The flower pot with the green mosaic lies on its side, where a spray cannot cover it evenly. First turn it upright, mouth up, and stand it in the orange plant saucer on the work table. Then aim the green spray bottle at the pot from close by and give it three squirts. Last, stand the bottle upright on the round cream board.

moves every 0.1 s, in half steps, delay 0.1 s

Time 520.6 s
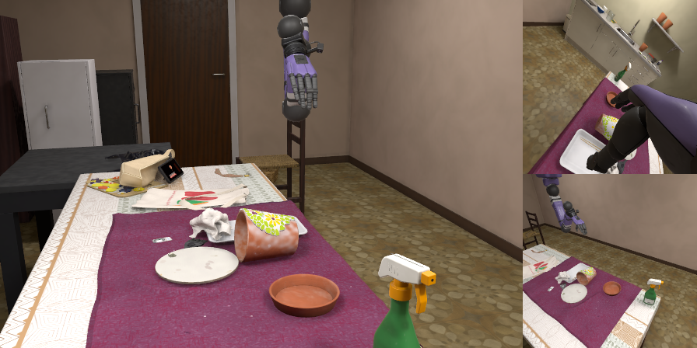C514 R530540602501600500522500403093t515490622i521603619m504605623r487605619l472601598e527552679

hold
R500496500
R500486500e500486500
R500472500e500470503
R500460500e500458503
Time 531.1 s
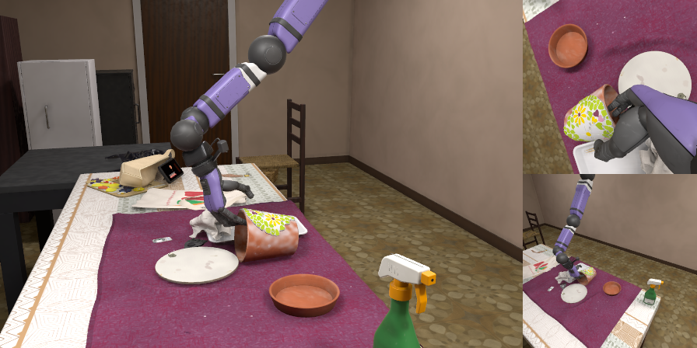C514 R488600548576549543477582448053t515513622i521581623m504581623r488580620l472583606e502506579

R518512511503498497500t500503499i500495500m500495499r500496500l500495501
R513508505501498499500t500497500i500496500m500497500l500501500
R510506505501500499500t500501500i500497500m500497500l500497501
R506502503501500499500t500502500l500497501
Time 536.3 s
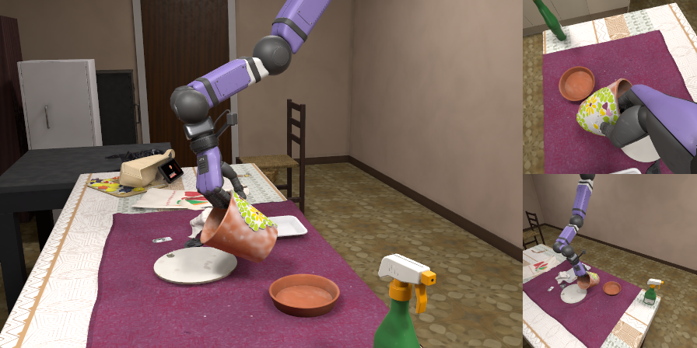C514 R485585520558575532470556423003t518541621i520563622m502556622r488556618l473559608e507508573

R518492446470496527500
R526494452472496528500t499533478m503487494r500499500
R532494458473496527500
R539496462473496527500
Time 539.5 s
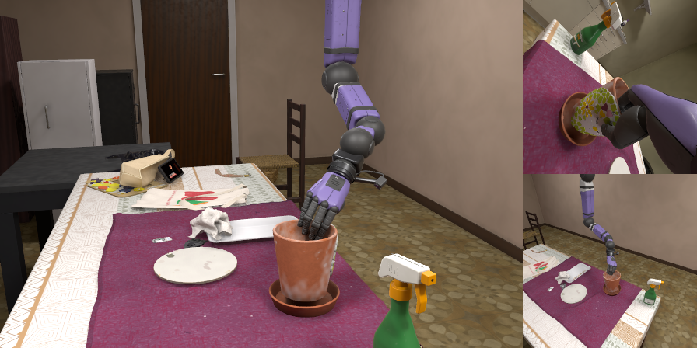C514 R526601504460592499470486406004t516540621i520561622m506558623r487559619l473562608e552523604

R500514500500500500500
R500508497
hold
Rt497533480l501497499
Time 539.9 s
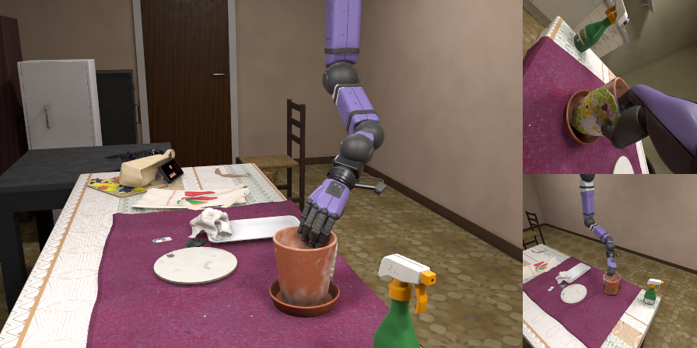C514 R526603504460592499470486405004t516540621i520561622m506558623r487559619l473562608e552524603

hold
hold
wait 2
R503498500l500498500
hold
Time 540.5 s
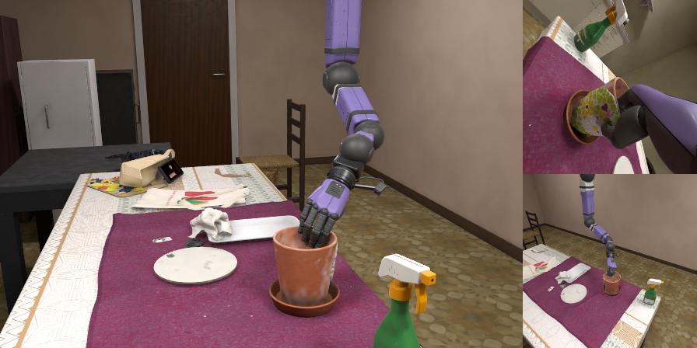C514 R526603504460592499470486405004t516540621i520561622m506558623r487559619l474562608e552524603

hold
Rl500496499
hold
hold
R500502500m499485492r501495498l500499500
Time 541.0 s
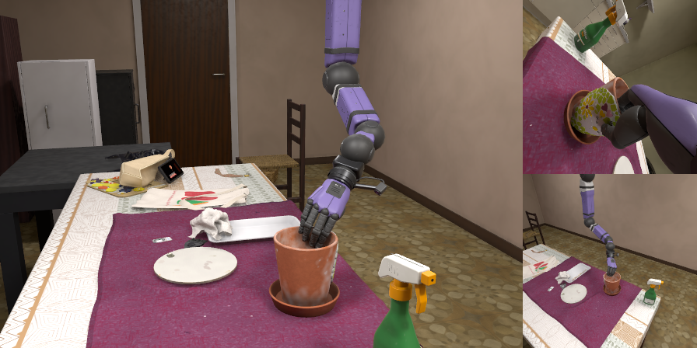C514 R527603504460592499470486405004t516540621i520561622m506558623r487560619l473561607e552524603

R500504500
hold
hold
R500498500499500501500t498532481m504486493r501496499l500497500
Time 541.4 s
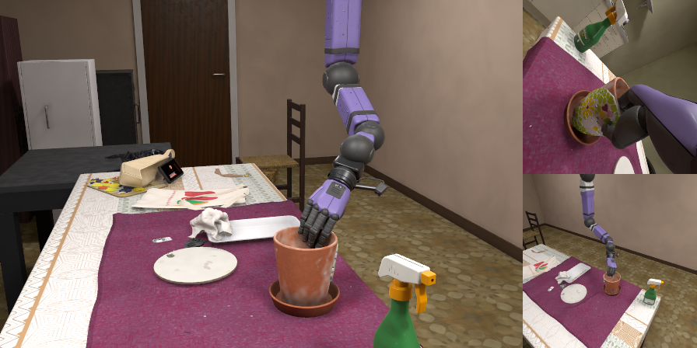C514 R527604504460592499470486406004t515540621i520561622m501557623r488559619l473562608e552523603

hold
hold
Rr500495498l499495499
R500502500501500499500t500527485i500489496m498487493r500496499l499497500
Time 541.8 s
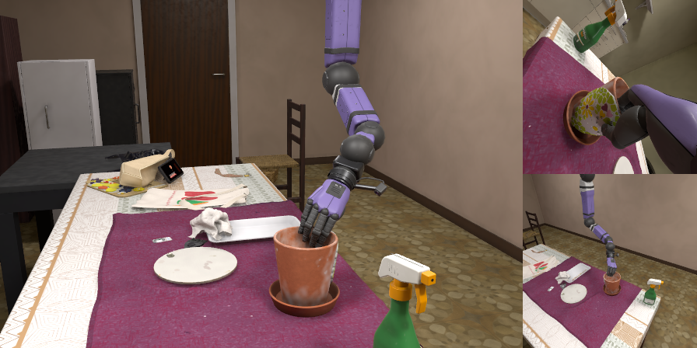C514 R527603504460592498470485406004t515540621i520561622m507558623r488560619l473562608e552524603

Rt498512495i500495499m499495498r500498500l500499500
Rt499500500i500501500m501501500r500501500l500501500
Rt499498500i500502500m502502500r500503500l500502500
Rt499497500i500503500m501503500r500504500l500503500
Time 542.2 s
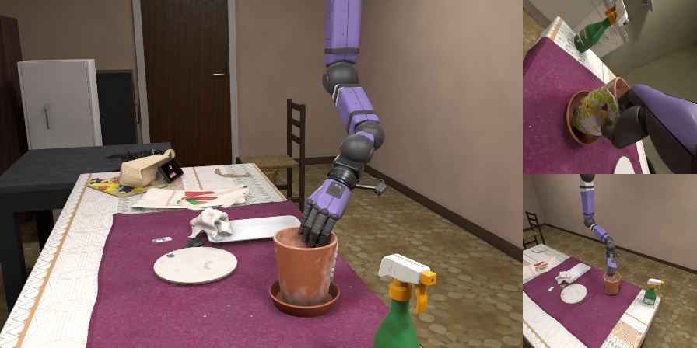C514 R527603504460592499470486406007t516539621i520562622m506559623r488560619l474562608e552524603

Rt499496500i500504500m501504500r500505500l500504500
Rt499486500i500513501m500510499r500510500l500513499
Rt500481500i501523501m499518499r500513500l499519498
Ri501525500m498513500r500511500l499514499
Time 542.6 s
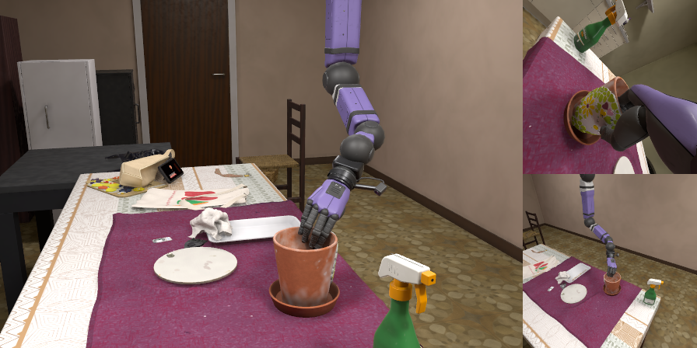C514 R527604504460592499470486406024t515530621i520571622m507567623r488568619l474571608e552524603

Ri501520498m498508500r500507500l499506499
Rt500497501i501512498
Ri500501500
Ri500492501l500499500
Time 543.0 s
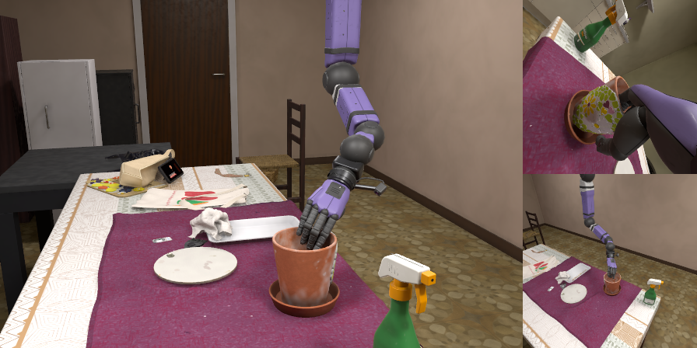C514 R527604504460592499470486406054t515518622i522595621m504578623r488578619l473580607e552524603

Ri499488501
Ri500489501
Ri500491500l500498501
Ri500493500
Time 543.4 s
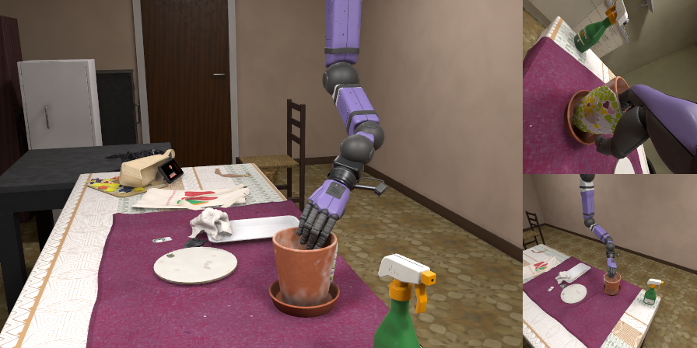C514 R527604504460592499470486406047t515518622i521583623m504578623r488578619l473579607e552524603

Rl500499500
R503490500i500498500l499501500
R506476503
R508458503
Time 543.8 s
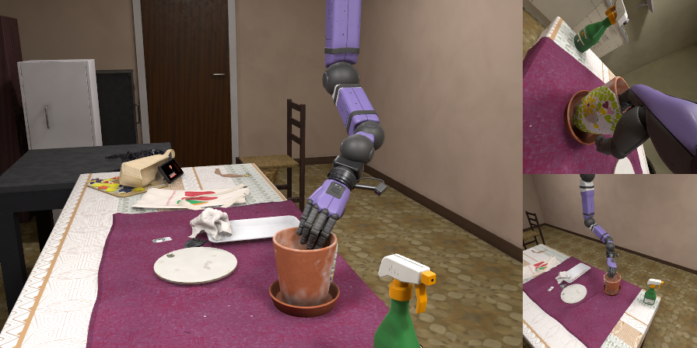C514 R527602504460592499470486406044t515518622i521577623m504578623r488578619l473579607e552523604

R510444502l500501500
R510430499
R507422499
R503422500
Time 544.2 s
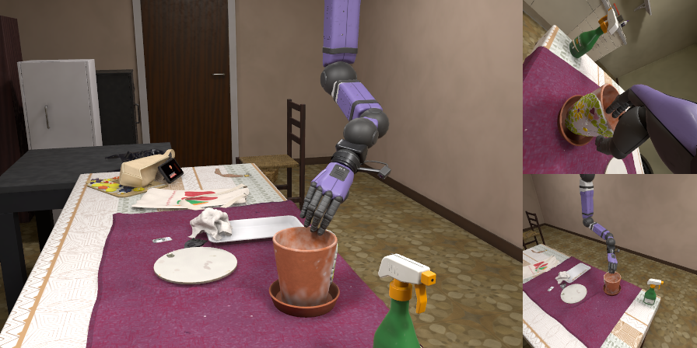C514 R529590505461592499470486406044t515518622i521577623m504578623r488578619l472580607e551523607

R501428499
R500438500
R499448499
R500460500
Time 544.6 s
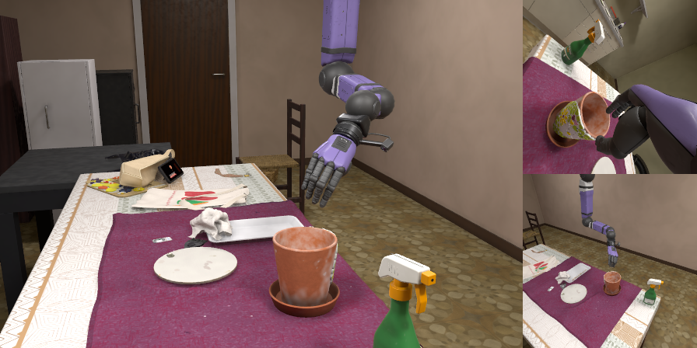C514 R529576504461592499470486406044t515518622i521577623m504578623r488578619l472580607e550523608

R500470500
R500482500
hold
hold
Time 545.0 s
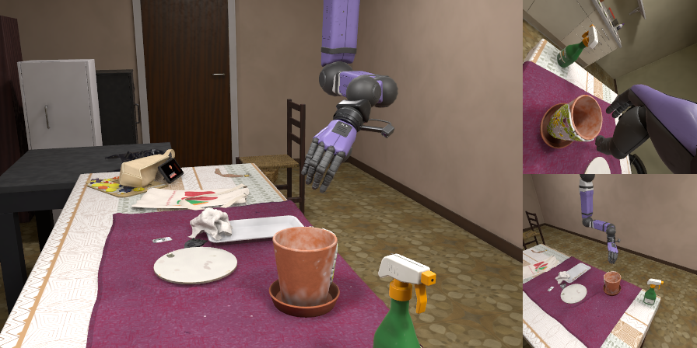C514 R529570505461592499470487406044t515518622i521577623m504578623r488578619l472580607e551523607

hold
R500502500
R500514500e500514500
R500532500e500532500
R500544500e500544500
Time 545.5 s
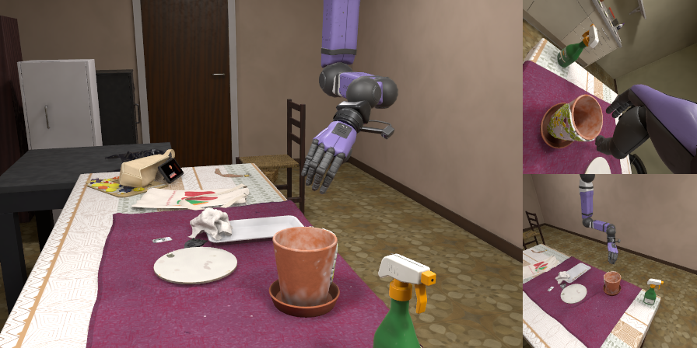C514 R529574504461592499470487406044t515518622i521577623m504578623r488578619l472580607e551526607

R500542500e500544500
R500532500e500536500
R500516500e500520500
hold
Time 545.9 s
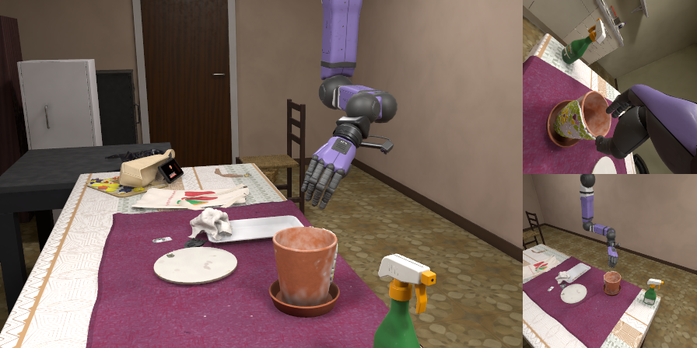C514 R529580505461592499470487406044t515518622i521577623m504578623r488578619l472580607e551533607

hold
hold
hold
R504498480496504496500t500495499i500504500m500504500r500504500l500504499
R508498458493508490500t500493499i500507500m500506500r500507500l500506499
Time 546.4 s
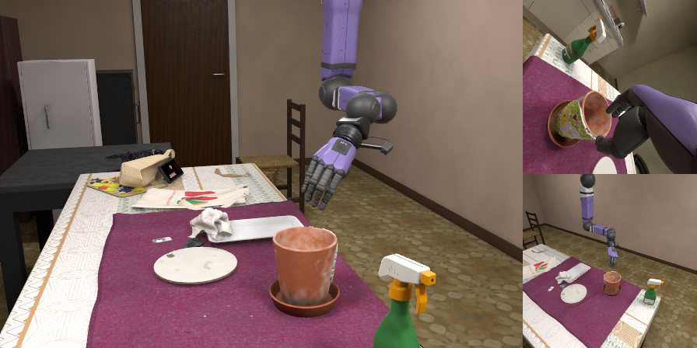C514 R529580504462592499469486406046t515517622i521578623m504579623r488578619l472580607e551533606

R512494435489512485500t500494500i500506500
R512492427488516481500
R515490416487518477500
R517490406486518475500
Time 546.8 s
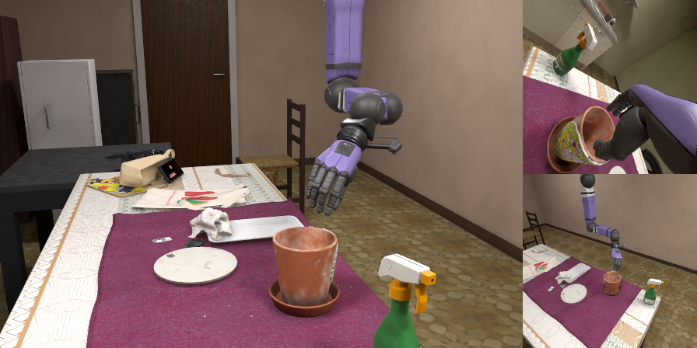C514 R533579488474596495457483411057t515511622i521584623m504584623r488584619l472585605e554534593

R517488403486520475500
R516486402486520475500
R516484402484520474500
R516486404484522474500
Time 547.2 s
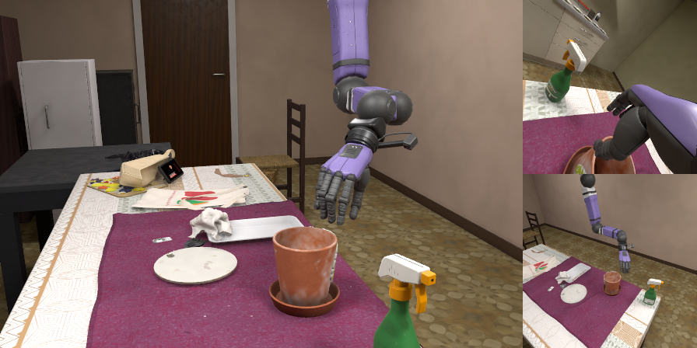C514 R537577468490599487442484420057t515511622i521584623m504584623r488585619l472585605e557531575

R519484405487522474500
R519482405487520474500
R519480405487520474500
R519482407487520474500
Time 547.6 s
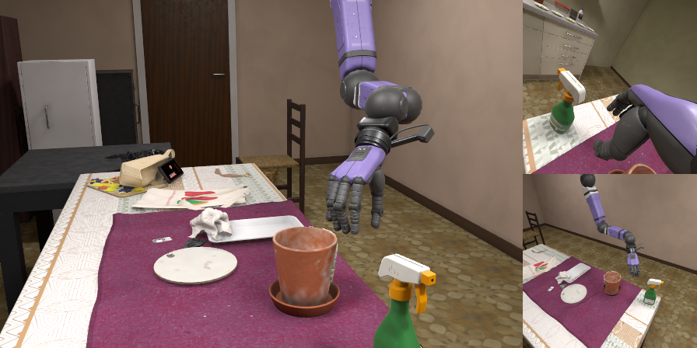C514 R542574448506597478428489432057t515511622i521584623m504584623r488585619l472585605e559525558

R517480412487520477500
R512482424488518478500
R513486437491516481500
R511486447491512484500
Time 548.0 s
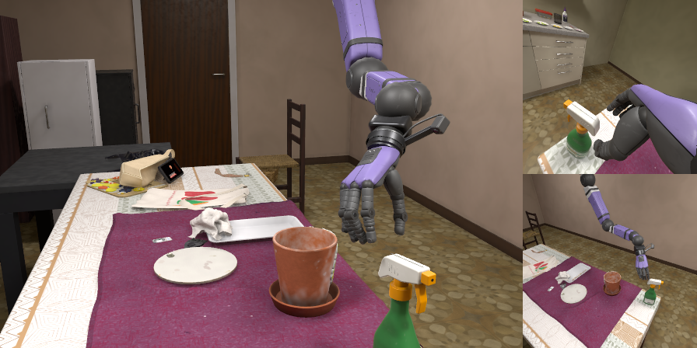C514 R545570431517593469418496443057t515511622i521584623m504584623r488585619l472585605e560517544

R510490461494510487500
R506492473495506491500
R502494485
R500498494499502499500
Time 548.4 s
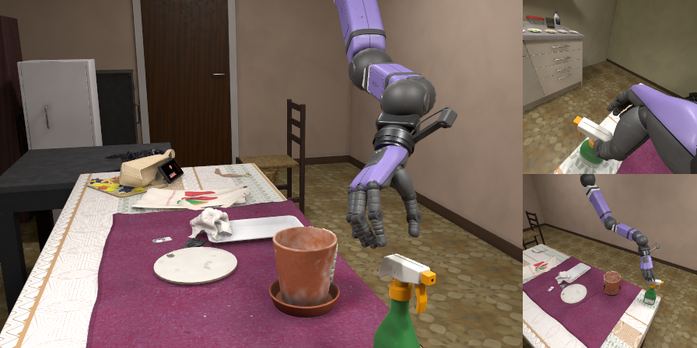C514 R547568424522591464415499447057t515511622i521584623m504584623r488585619l472585605e560513539

hold
hold
R501508501
R503518500
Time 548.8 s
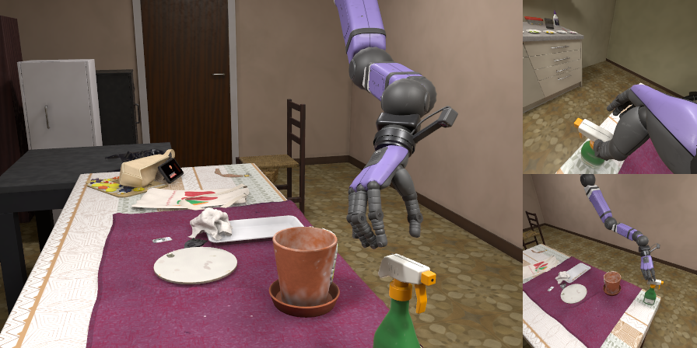C514 R547568424522591464415499447057t515511622i521584623m504584623r488585619l472585605e560513539

R504526499
R503528494
R504530496
R503532497
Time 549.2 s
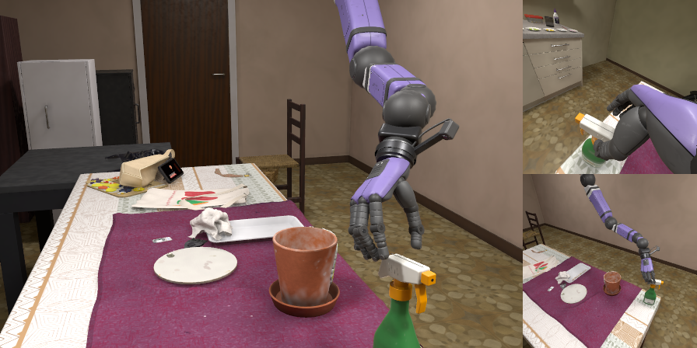C514 R548574423522591464415499447057t515511622i521584623m504584623r488585619l472585605e560512538

R503530500
R501526499t500505500i500495500m500496500r500496500l500496501
R501518499t500506500i500494500m500495500r500495500
R503512497r500495500l500496501
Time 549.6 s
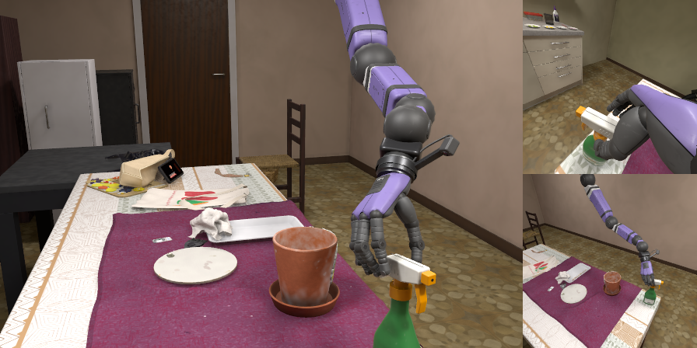C514 R548579423522591464415499447051t515515622i521580623m504581623r488582619l472583606e560511536

R501508499t500502500m500497500r500496500l500497501
Rr500498500
Rt500501500
Rt500504499i500496500m500498500r500494500l500494501
Rt500501500i500497500m500497500r500497500l500497501
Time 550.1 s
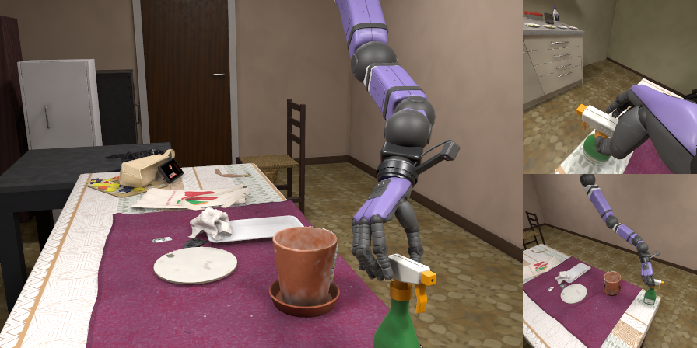C514 R548580423522591464415499447045t515517622i521578623m504578623r488578620l473580607e560510535

Rt499504500i500495500m500496500r500495500l500495501
Rt499504500i500495500m500496500r500495500l500495500
Rm500496500r500495500l500495500
Rt500504500i500496500m500496500r500495500l500495500
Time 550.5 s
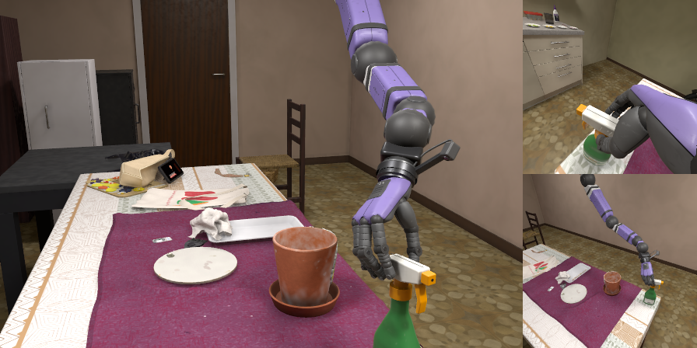C514 R548580423522591464415499447036t515522622i521572623m504574623r488572620l473573608e560510535

Rt500504500i500496500m500496500r500495500l500494500
Rt500504500i500496500m500496500r500495500l500494500
Rt500505500i500496500m500496500r500495500l500495500
Rt500505500i500495500m500496500r500495500l500496500
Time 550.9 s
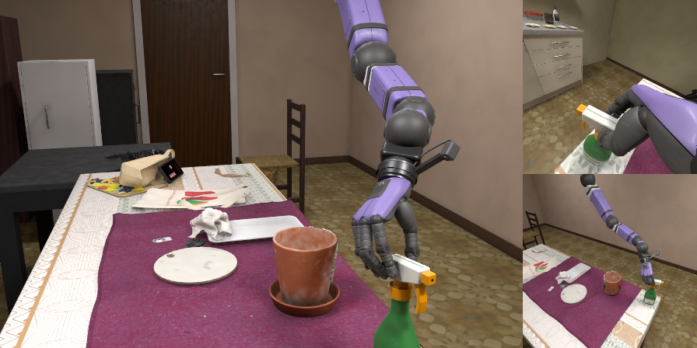C514 R548580423522591464415499447027t515526622i521567623m504569623r488566620l473566608e560510535

Rt500505500i500495500m500496500r500495500l500496500
Rt500500499m500496501r500497500l500496500
Ri500500499m500496501r500500499l500496500
Rt500500499m500495500l500496500
